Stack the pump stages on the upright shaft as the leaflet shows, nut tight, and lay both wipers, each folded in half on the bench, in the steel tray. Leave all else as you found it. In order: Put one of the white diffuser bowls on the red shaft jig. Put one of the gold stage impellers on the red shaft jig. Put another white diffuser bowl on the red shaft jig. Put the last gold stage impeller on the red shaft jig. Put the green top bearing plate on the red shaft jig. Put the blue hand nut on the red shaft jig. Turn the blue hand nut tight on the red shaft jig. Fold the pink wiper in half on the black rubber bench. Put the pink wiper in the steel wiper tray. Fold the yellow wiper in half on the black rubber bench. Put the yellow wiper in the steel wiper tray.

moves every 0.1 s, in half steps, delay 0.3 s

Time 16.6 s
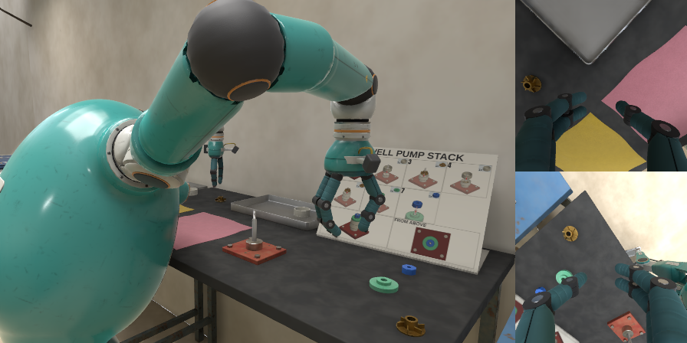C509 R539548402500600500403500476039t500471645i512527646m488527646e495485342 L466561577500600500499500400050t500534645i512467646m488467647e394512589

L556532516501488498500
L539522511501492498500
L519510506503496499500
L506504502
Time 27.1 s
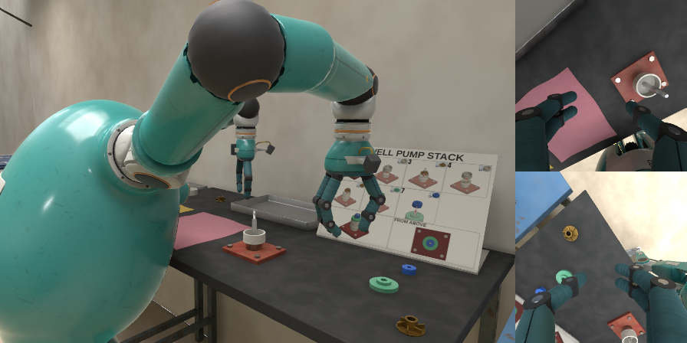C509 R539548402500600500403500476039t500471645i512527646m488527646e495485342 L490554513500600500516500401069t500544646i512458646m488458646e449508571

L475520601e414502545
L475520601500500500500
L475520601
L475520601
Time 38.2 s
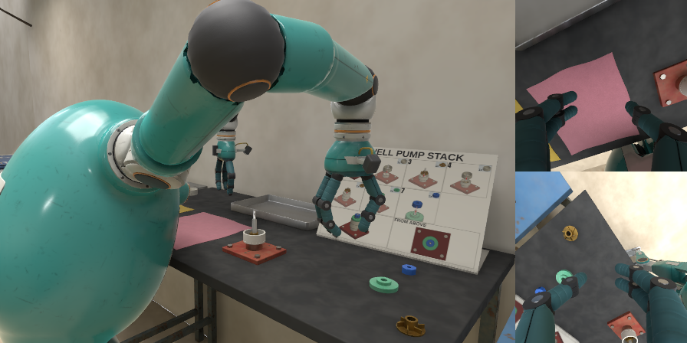C509 R539548402500600500403500476039t500471645i512527646m488527646e495485342 L474557534500600499534499406068t500543645i512458647m488458647e421509586

L458516604502506501500
L460514603500506500500
L459514605500506500500
L458514602
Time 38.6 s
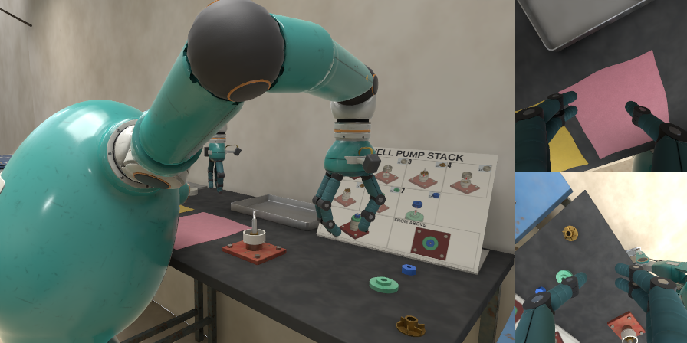C509 R539548402500600500403500476039t500471645i512527646m488527646e495485342 L464560556500600500530500405068t500543645i512458647m488458647e398507589

L458516604502504501500
L458516604502506501500
L458516604502506501500
L458514602501506498500
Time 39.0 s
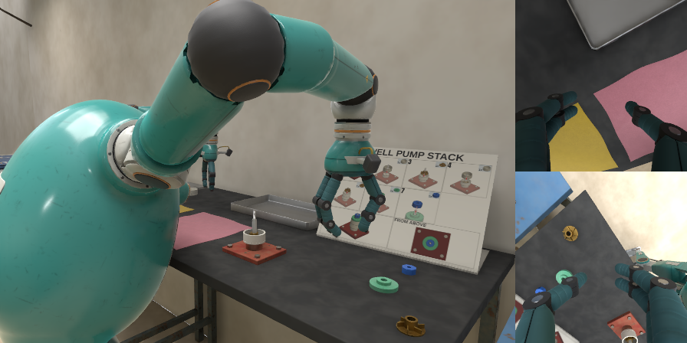C509 R539548402500600500403500476039t500471645i512527646m488527646e495485342 L454564581500600500526500403068t500543645i512458647m488458647e381503586

L458514604501506498500
L456516603502504501500
L456516601502504501500
L458514602502506501500
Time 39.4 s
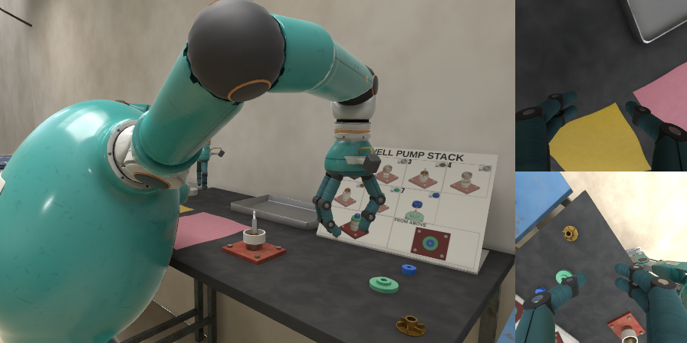C509 R539548402500600500403500476039t500471645i512527646m488527646e495485342 L445567603500600499522499402068t500543645i512458647m488458647e374500584

L458514604502506501500e511508506
L458516602502506501500e518510508
L460514603502506501500e523524512
L461516601502506501500e533534515
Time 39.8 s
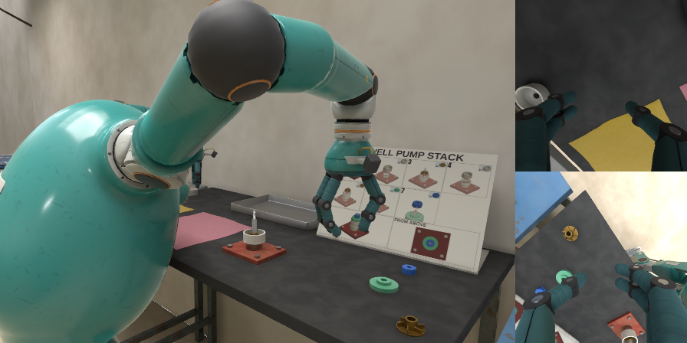C509 R539548402500600500403500476039t500471645i512527646m488527646e495485342 L437570622500600499519499402068t500543645i512458647m488458647e374501584

L459516600502504501500e540536513
L467512582502504501500
L478506560502504501500
L489504532
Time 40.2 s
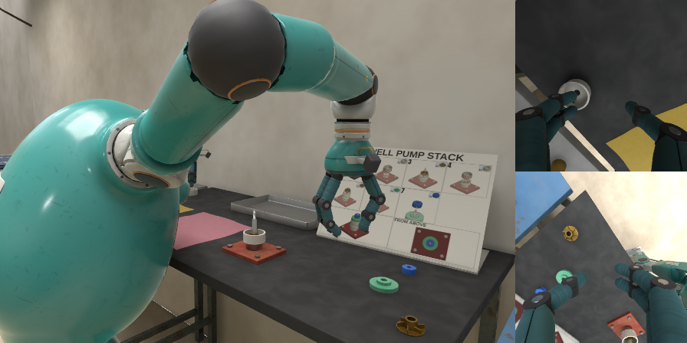C509 R539548402500600500403500476039t500471645i512527646m488527646e495485342 L428573644500600499515499401068t500543645i512458647m488458647e381508587

hold
hold
hold
L506516494502492501500
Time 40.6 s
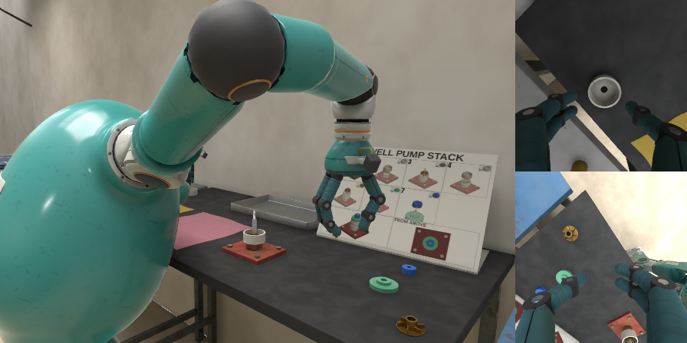C509 R539548402500600500403500476039t500471645i512527646m488527646e495485342 L424574653500600499513499401068t500543645i512458647m488458647e387512589

L513532487502484501500
L512538489500486500500
L506534496
L503526499500498500500
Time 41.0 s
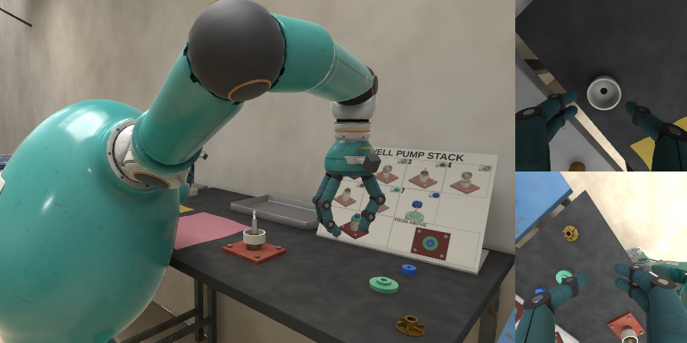C509 R539548402500600500403500476039t500471645i512527646m488527646e495485342 L426578651500600500520500402068t500543645i512458647m488458647e386512588

L500518500
L500510500
hold
hold
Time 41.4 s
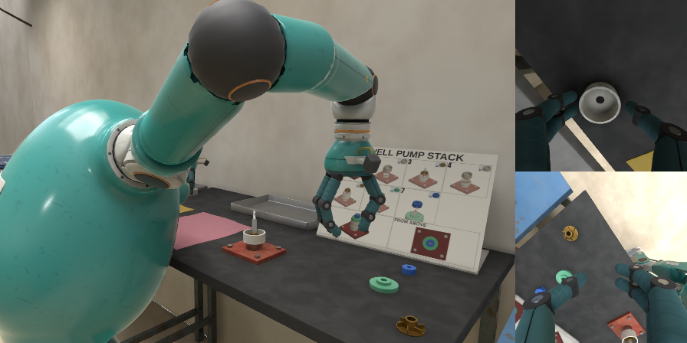C509 R539548402500600500403500476039t500471645i512527646m488527646e495485342 L427583651500600500522500402068t500543645i512458647m488458647e386514589

hold
Lt500491500i500508500m500508500
Lt500488500i500512500m500512500
Lt500488500i500512500m500512500
Lt500497499i500503499m500503499
Lt500489498i500508498m500508498
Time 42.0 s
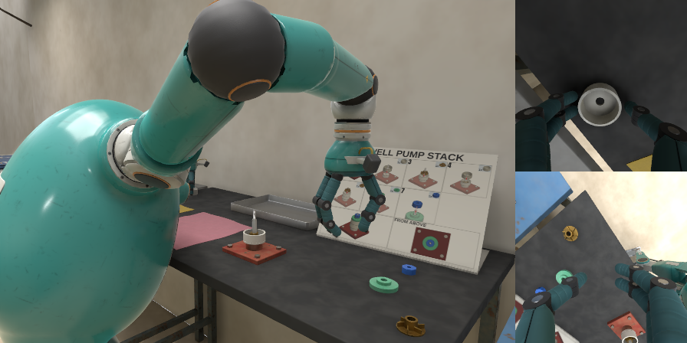C509 R539548402500600500403500476039t500471645i512527646m488527646e495485342 L427584651500600500522500402053t500535645i512465647m488465647e386515589

Lt500480494i500514496m500514496
Lt500475493i500518496m500518496
hold
L500488500t500476493i500519496m500519496
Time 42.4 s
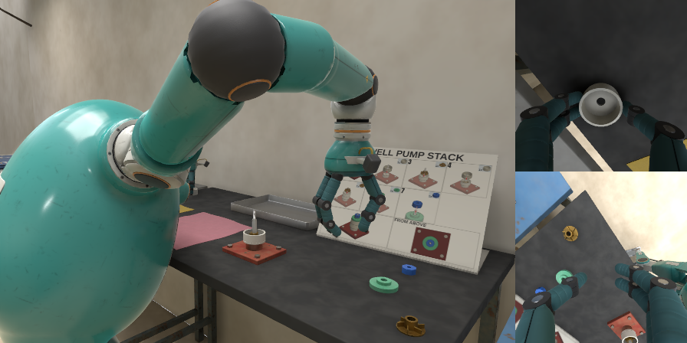C509 R539548402500600500403500476039t500471645i512527646m488527646e495485342 L427583651500600500522500402049t500533645i512467646m488467646e386515589

L500464500
L502436492
L509416478
L519422456
L531448426498500499500
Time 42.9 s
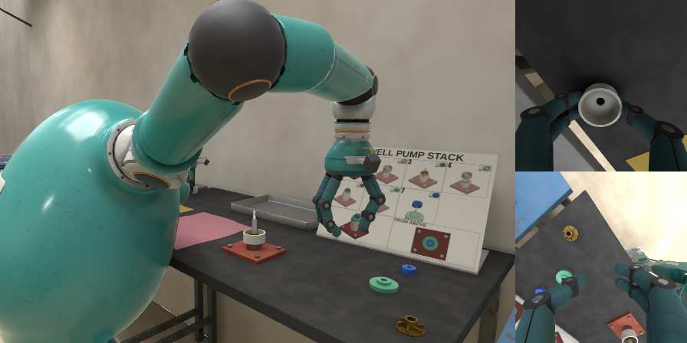C509 R539548402500600500403500476039t500471645i512527646m488527646e495485342 L427578651500600500522500402049t500533645i512467646m488467646e385511588

L539472406
L542482398
L542484398
L542486398
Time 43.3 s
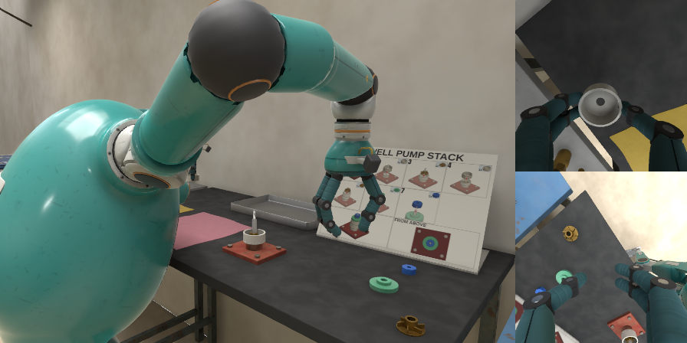C509 R539548402500600500403500476039t500471645i512527646m488527646e495485342 L432564639500600501522501402049t500533645i512467646m488467646e377503586

L542486398
L544486399
L544484399
L544484397
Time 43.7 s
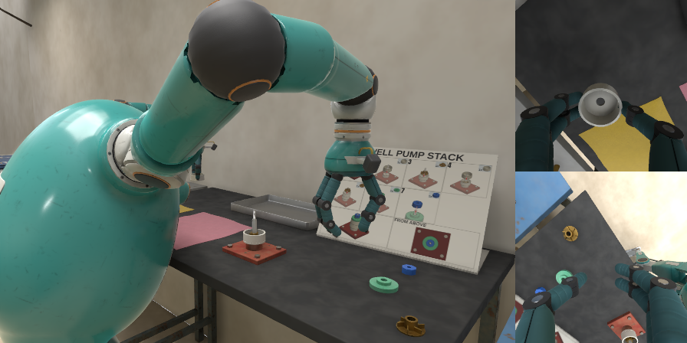C509 R539548402500600500403500476039t500471645i512527646m488527646e495485342 L441561617499600501522501402049t500533645i512467646m488467646e374499584

L542484396e521502507
L542484398e535502509
L544484399
L542486398
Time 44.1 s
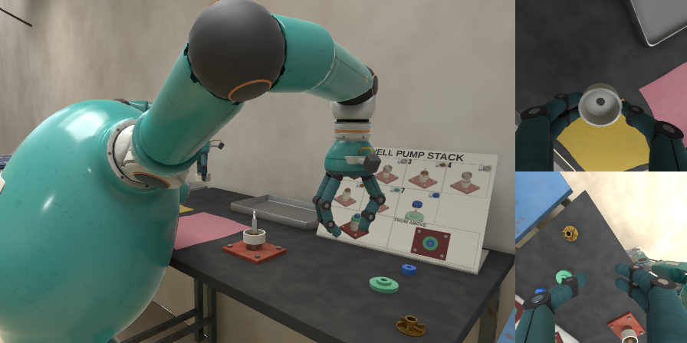C509 R539548402500600500403500476039t500471645i512527646m488527646e495485342 L451557592500600501522501402049t500533645i512467646m488467646e377499585

L542486398
L542484398
L542484398
L542486396e590510502
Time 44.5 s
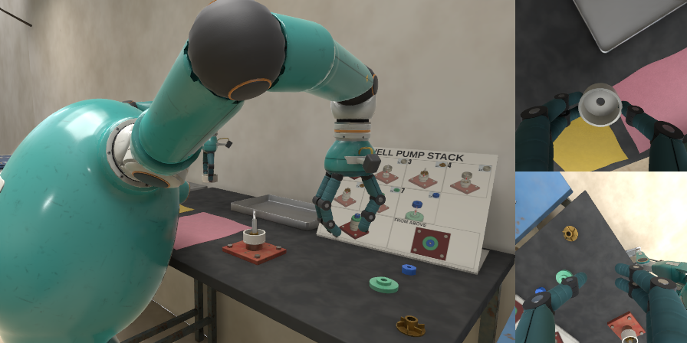C509 R539548402500600500403500476039t500471645i512527646m488527646e495485342 L459554573500600501522501402049t500533645i512467646m488467646e388502587

L542490398
L541494400
L542496398
L542500398
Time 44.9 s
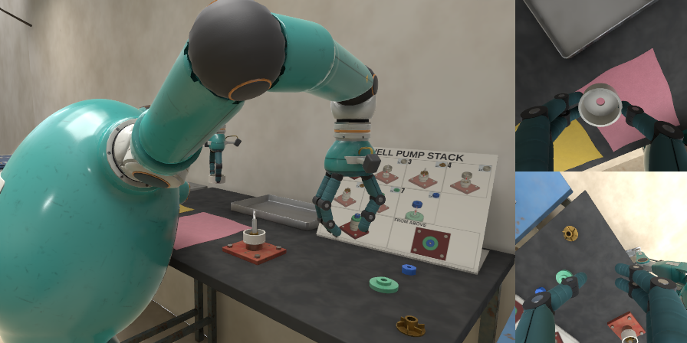C509 R539548402500600500403500476039t500471645i512527646m488527646e495486342 L468551551500600501522501402049t500533645i512467646m488467646e408505588

L542502398e603502460
L542504398e600498453
L542504398e598498444
L542504398e595500436
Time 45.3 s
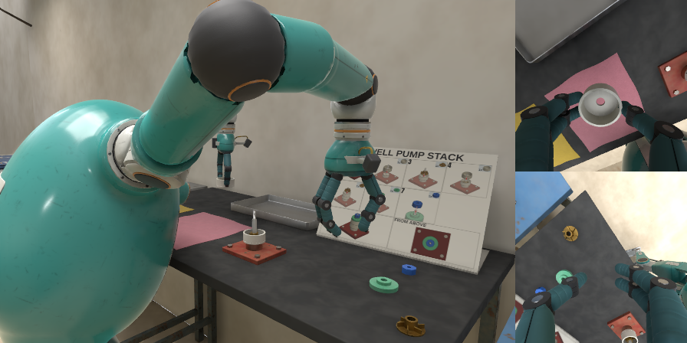C509 R539548402500600500403500476039t500471645i512527646m488527646e495485342 L477551529500600501522501402049t500533645i512467646m488467646e431507582

L542502398e588496430
L542502398
L541504400
L541502400
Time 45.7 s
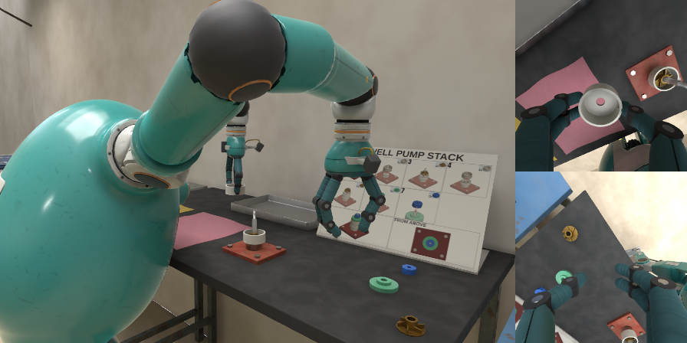C509 R539548402500600500403500476039t500471645i512527646m488527646e495485342 L486551507499600500522500402049t500533645i512467646m488467646e452506568

L536504409501500498500
L529504430
L519502456
L508500482
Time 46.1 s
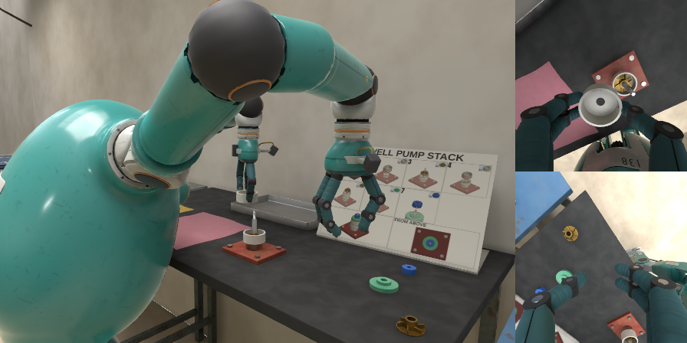C509 R539548402500600500403500476039t500471645i512527646m488527646e495485342 L495552485499600500522500402049t500533645i512467646m488467646e467505550

hold
hold
hold
L498516499
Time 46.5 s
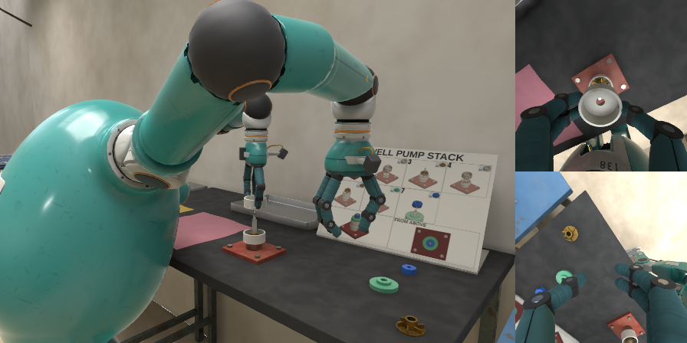C509 R539548402500600500403500476039t500471645i512527646m488527646e495485342 L499553477500600501522501403049t500533645i512467646m488467646e470505545

L497534501
L497542501
L498542499
L498546499
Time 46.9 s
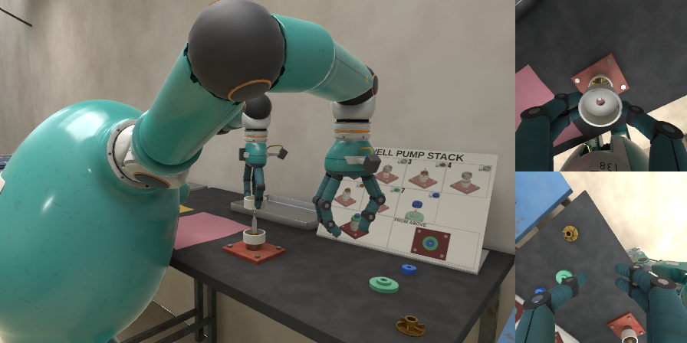C509 R539548402500600500403500476039t500471645i512527646m488527646e495485342 L499555477500600500522500402049t500533645i512467646m488467646e470507545

L498550499
L500544500
L500532500
L500516500
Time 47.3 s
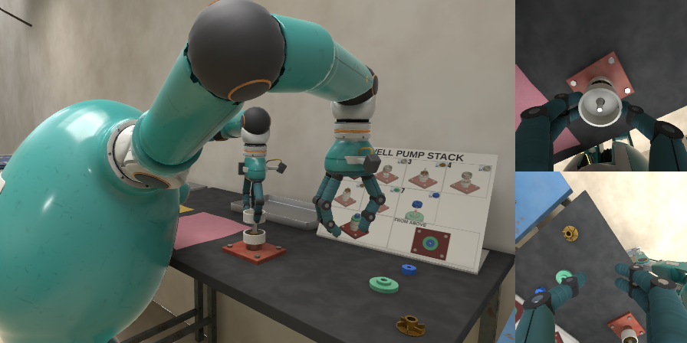C509 R539548402500600500403500476039t500471645i512527646m488527646e495485342 L498565477500600500522500402049t500533645i512467646m488467646e470513546

hold
hold
R521524492500508500500t500498500i500502500m500502500 Lt500482495i500515497m500515497
R545550483500516500500 L500506500500498500500t500494499i500505499m500505499
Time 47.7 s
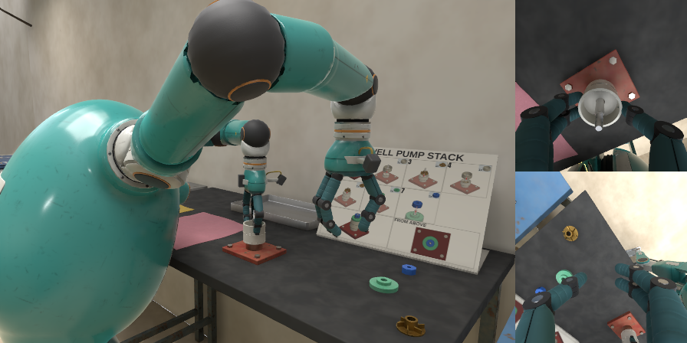C509 R539548402500600500403500476039t500471645i512527646m488527646e495485342 L498570477500600500522500402049t500533645i512467646m488467646e470515546

R562568476500522500500 L500506500t500501500i500499500m500499500
R569576474500526500500 L500500500500500500500t500502500i500498500m500498500
R573580471500528500500 L500476500500502500500t500503500i500497500m500497500
R572578473501528498500 L499448502500500500500t500504500i500496500m500496500
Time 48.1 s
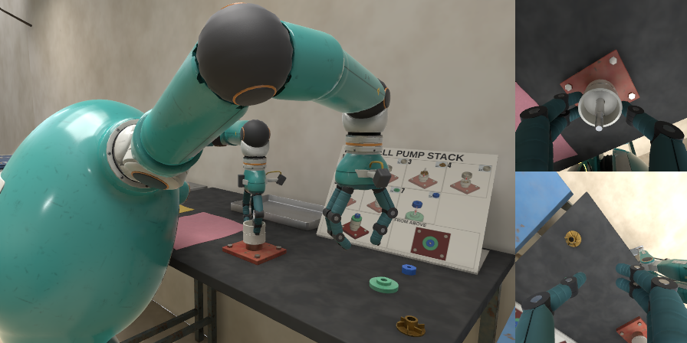C509 R547557399500600500401500486042t500470645i512529646m488529646e499487343 L498570477500600500523500403051t500534645i512466646m488466646e470515546

R558564477501522498500 L494422513500494500500t500508500i500492500m500492500
R541546484501516498500 L483418526500486500500i500494500m500494500
R524524491 L466442552500472500500
L450476576499460502500i500499500
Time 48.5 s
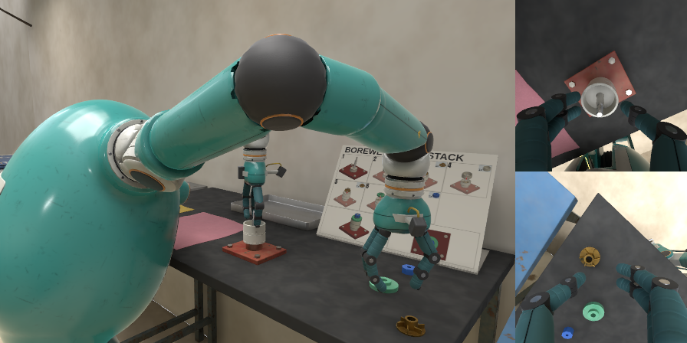C509 R562573394499600500400499505043t500469645i512529646m488529646e507494346 L498560478500600500524500403060t500539645i512461646m488462646e469509547

L441492590499454502500
L441494590499454502500
R500500500 L442494588499454502500
L442494588501454503500e411486572
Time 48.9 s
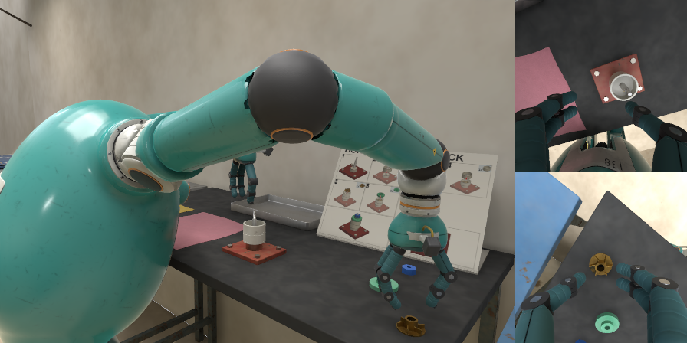C509 R565576392500600500400500509043t500469645i512529646m488529646e509496347 L488552493500600500549500413068t500543645i512458646m488458646e459505561

L442494588501454503500
L444494589500454500500
L443496591500454500500
L441494590501454503500
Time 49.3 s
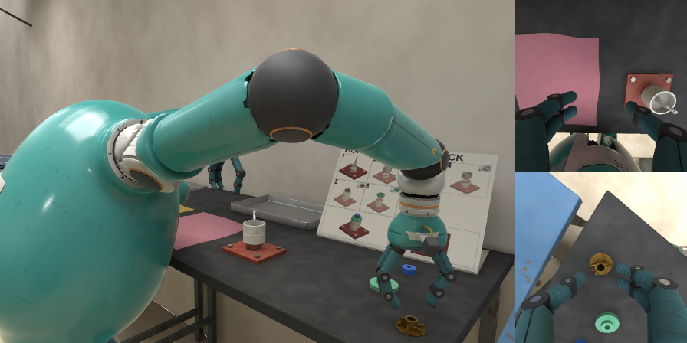C509 R565576392500600500400500509043t500469645i512529646m488529646e509496347 L475551512500600500575500434068t500543645i512458646m488458646e439503577

L442494588501454503500
L444494589499454502500
L444496589500454500500
L442496588502454501500
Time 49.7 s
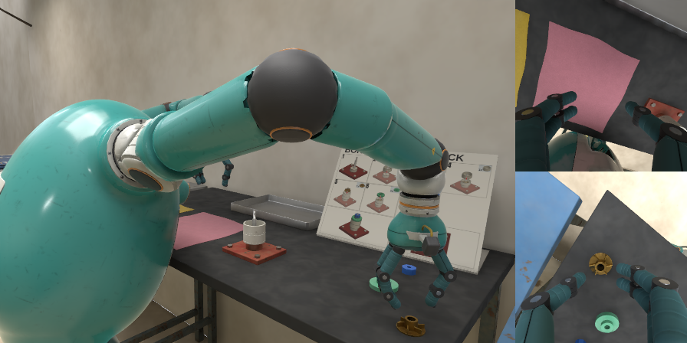C509 R565576392500600500400500509043t500469645i512529646m488529646e509496347 L461550534500600500595500469068t500543645i512458646m488458646e413501586

L441494590502452501500
L443494591500452500500
L441496590499454502500
L441496590501454503500
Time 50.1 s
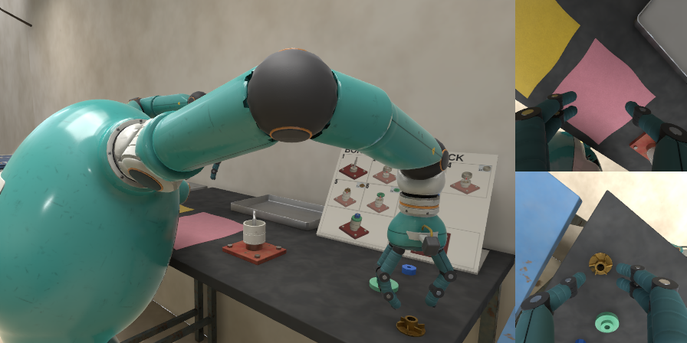C509 R565576392500600500400500509043t500469645i512529646m488529646e509496347 L450549550500600500600500499068t500543645i512458646m488458646e384496586

L443494591502454501500
L445494585502456501500
L454496569502464501500e454486468
L466498552502474501500e471496480
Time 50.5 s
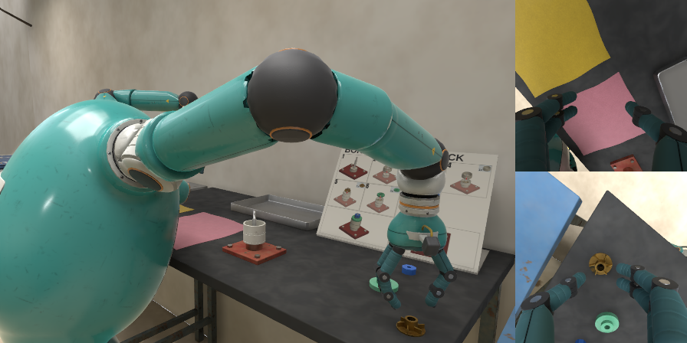C509 R565576392500600500400500509043t500469645i512529646m488529646e509496347 L437548570500600500594500533068t500543645i512458646m488458646e363489576

R500500500 L482498528502486501500
hold
L500500500
L500500500500500500500
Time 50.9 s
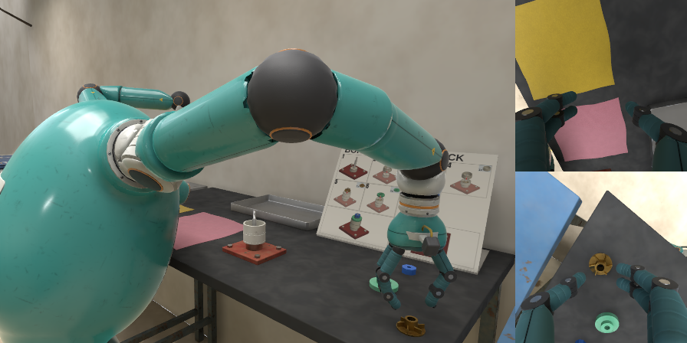C509 R565576392500600500400500509043t500469645i512529646m488529646e509496347 L429547581500600500586500552068t500543645i512458646m488458646e356487571

R500500500499504502500
R501504503499516502500
R501506503500530500500
R501508503501538498500
R504510501500542500500
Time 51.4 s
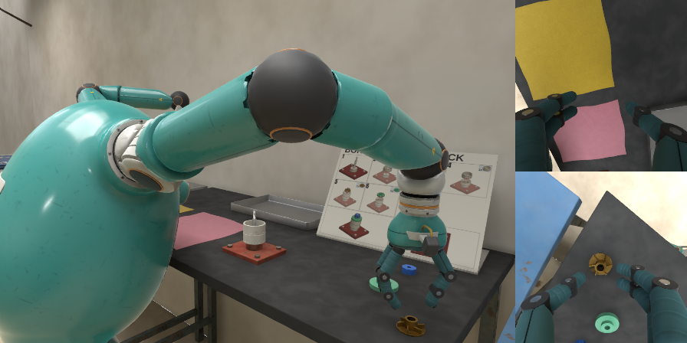C509 R565576393499600500401500514043t500469645i512529646m488529646e510496347 L429547581500600500585500552068t500543645i512458646m488458646e356487571

R503510503500542500500
R503510503500542500500
R501510503500542500500
R501510503500544500500
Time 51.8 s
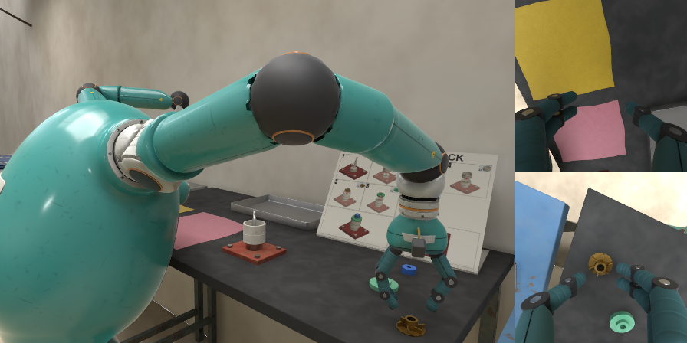C509 R565578393500600500408500539043t500469645i512529646m488529646e510497348 L429547581500600500585500552068t500543645i512458646m488458646e356487571

R503510503502542501500
R503510503502540501500
R501518503500536500500
R501526503500528500500
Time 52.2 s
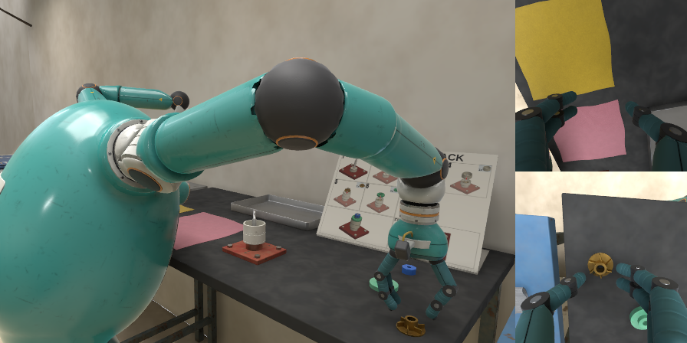C509 R566580394500600500428500569043t500469645i512529646m488529646e511498348 L429547581500600500586500552068t500543645i512458646m488458646e356487571

R500528500500516500500
R500524500
hold
R500504500
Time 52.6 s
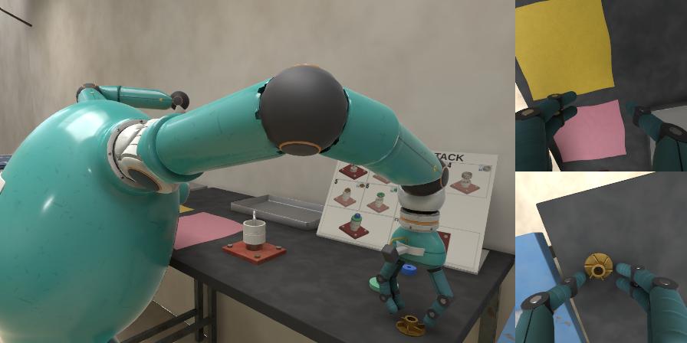C509 R566584394500600500443500582043t500469645i512529646m488529646e513500349 L429547581500600500586500552068t500543645i512458646m488458646e356487571

hold
Ri500501501
Rt500504500i500497500m500497500
Rt500511500i500489500m500489500
Rt500511500m500489500
Rt500512500i500488500m500489500
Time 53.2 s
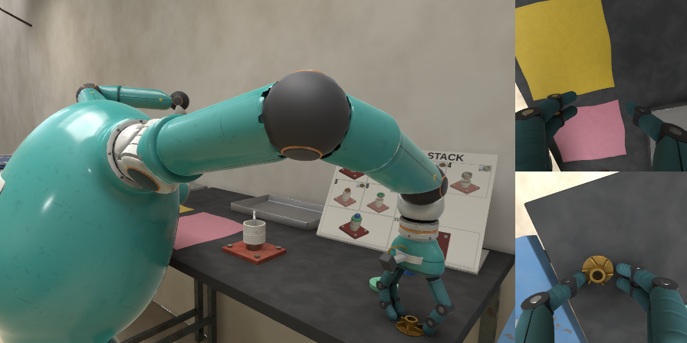C509 R566586394500600500443500582042t500469645i512529646m488529646e513501349 L429547581500600500586500552068t500543645i512458646m488458646e356487571

Rt500505500i500496500m500497500
Rt500505498i500497499m500499499
R497502501t500506497i500496498m500499499
R497484501t500507497i500495498
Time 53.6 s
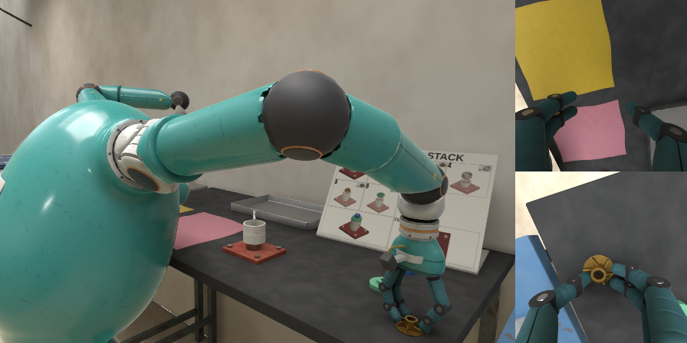C509 R566586394500600500444500583025t500478646i512522647m488517646e513501349 L429547581500600500586500552068t500543645i512458646m488458646e356487571

R497458501i500495498m500498499
R495426509t500508497i500493498m500497499 L500500500
R485412520
R467426544t500509497i500491498m500497499
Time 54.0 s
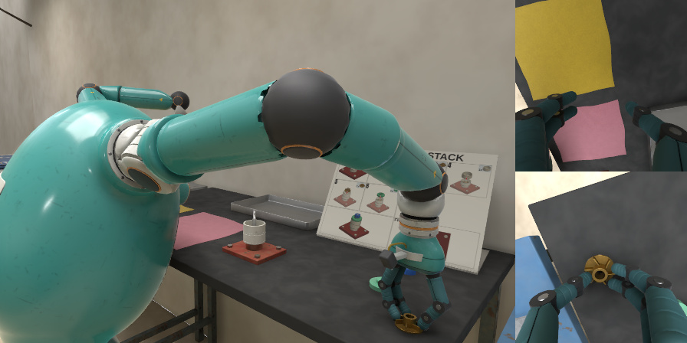C509 R566580394500600500443500582024t500479645i512523647m488517645e512499349 L430547581500600500586500552068t500543645i512458646m488458646e356487571

R449450565t500509497i500490497
R442464576t500510497m500497499
R438472579t500510496i500488496
R437474583t500511495m500496498
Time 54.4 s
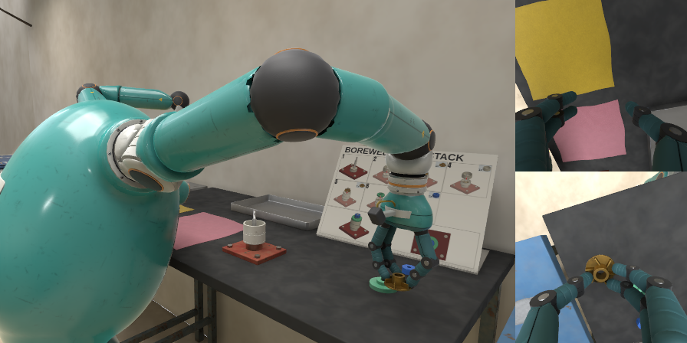C509 R558566405500600500443500582022t500480645i512524647m488515645e510496348 L430547581500600500586500552068t500543645i512458646m488458646e356487571

R437474583t500512495i500487496m500495498e533510528
R438476581e538512533
R437474583e543514541
R437478583501500503500
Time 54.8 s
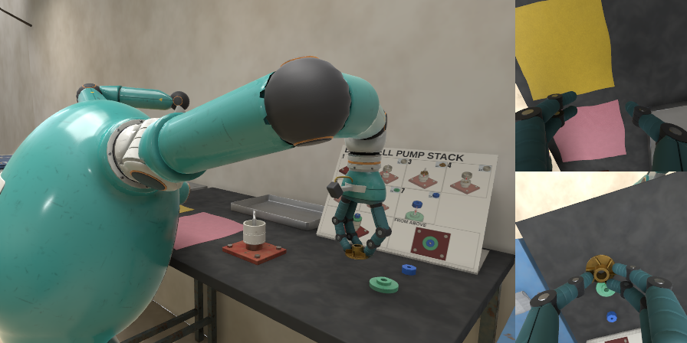C509 R546561420500600499443501582021t500481644i512524647m488514644e515498352 L430547581500600500586500552068t500543645i512458646m488458646e356487571

R439476583
R437482583
R435484582
R435492584
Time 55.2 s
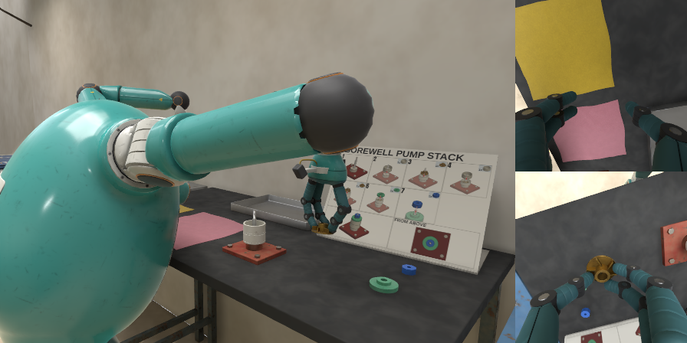C509 R532556437500600500443500582020t500481644i512524647m488511643e525501363 L430547581500600500586500552068t500543645i512458646m488458646e356487571

R435498584e542508598
R435502582
R435504584
R437506584
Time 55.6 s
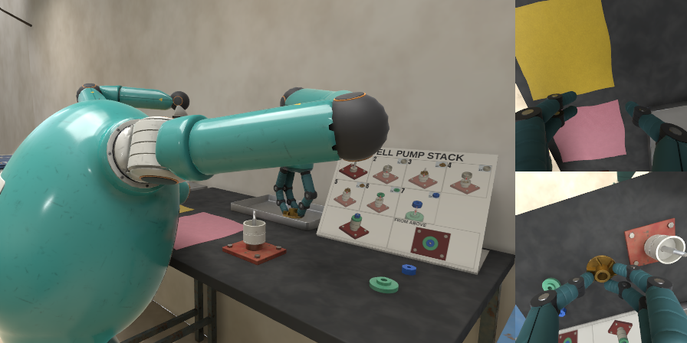C509 R518554455500600500443501582020t500481644i512524647m488511643e536505384 L430547581500600500586500552068t500543645i512458646m488458646e356487571

R438504579
R450502564
R464502547
R481502525
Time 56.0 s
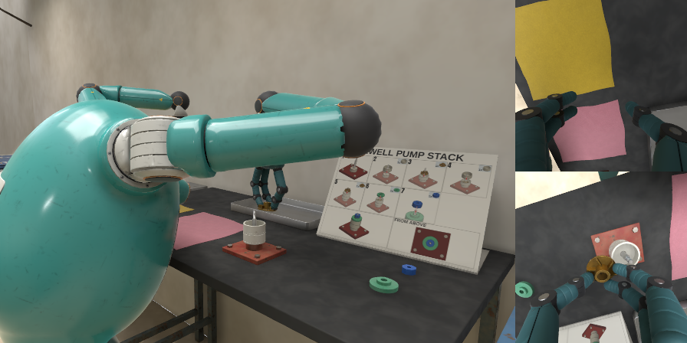C509 R504555473501600499443501582020t500481644i512524647m488511643e540506408 L430547581500600500586500552068t500543645i512458646m488458646e356487571

hold
R500500500501500503500
hold
R501502498
